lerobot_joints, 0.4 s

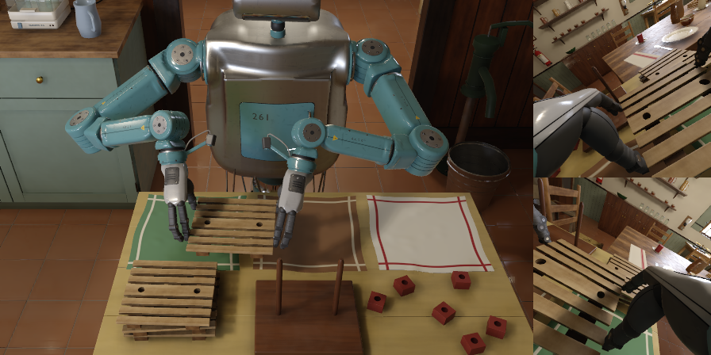R joints 56 55 -43 135 45 -90 75, 475 -201 917, 3 23 -97, 99 -15 -1, 89, tips 7 -5 124, 17 97 126, 4 101 125. L joints 82 24 -74 118 41 -90 88, 493 2 916, -1 -24 -97, -100 3 0, 94, tips 16 9 123, 20 -99 126, 4 -101 125. Torso joints 228. Base. Camera 1398 -28 1779, -78 0 -62, 0 100 0
{"right_j1.pos": 56.2, "right_j2.pos": 54.8, "right_j3.pos": -43.2, "right_j4.pos": 135.3, "right_j5.pos": 45.0, "right_j6.pos": -89.6, "right_j7.pos": 74.7, "right_grip.pos": 92, "right_thumb_x.pos": 7.4, "right_thumb_y.pos": -4.5, "right_thumb_z.pos": 123.9, "right_index_x.pos": 17.4, "right_index_y.pos": 97.5, "right_index_z.pos": 126.4, "right_middle_x.pos": 4.1, "right_middle_y.pos": 100.5, "right_middle_z.pos": 125.3, "left_j1.pos": 81.5, "left_j2.pos": 23.6, "left_j3.pos": -73.9, "left_j4.pos": 118.0, "left_j5.pos": 40.8, "left_j6.pos": -90.4, "left_j7.pos": 88.1, "left_grip.pos": 98, "left_thumb_x.pos": 15.9, "left_thumb_y.pos": 9.2, "left_thumb_z.pos": 123.5, "left_index_x.pos": 20.3, "left_index_y.pos": -99.1, "left_index_z.pos": 126.2, "left_middle_x.pos": 4.2, "left_middle_y.pos": -101.0, "left_middle_z.pos": 125.3, "t1.pos": 228.3, "forward.pos": 0.0, "left.pos": 0.0, "turn_left.pos": 0.0}

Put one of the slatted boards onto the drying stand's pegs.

{"right_j1.pos": 57.3, "right_j2.pos": 53.1, "right_j3.pos": -43.7, "right_j4.pos": 135.0, "right_j5.pos": 44.8, "right_j6.pos": -90.3, "right_j7.pos": 74.3, "right_grip.pos": 94, "right_thumb_x.pos": 15.1, "right_thumb_y.pos": -6.1, "right_thumb_z.pos": 124.2, "right_index_x.pos": 21.3, "right_index_y.pos": 100.5, "right_index_z.pos": 125.4, "right_middle_x.pos": 4.1, "right_middle_y.pos": 100.0, "right_middle_z.pos": 125.2, "left_j1.pos": 81.7, "left_j2.pos": 23.3, "left_j3.pos": -73.6, "left_j4.pos": 118.3, "left_j5.pos": 40.8, "left_j6.pos": -90.9, "left_j7.pos": 88.8, "left_grip.pos": 97, "left_thumb_x.pos": 23.0, "left_thumb_y.pos": 5.1, "left_thumb_z.pos": 124.5, "left_index_x.pos": 24.3, "left_index_y.pos": -103.8, "left_index_z.pos": 123.0, "left_middle_x.pos": 4.2, "left_middle_y.pos": -100.7, "left_middle_z.pos": 125.3, "t1.pos": 228.3, "forward.pos": 0.0, "left.pos": 0.0, "turn_left.pos": 0.0}
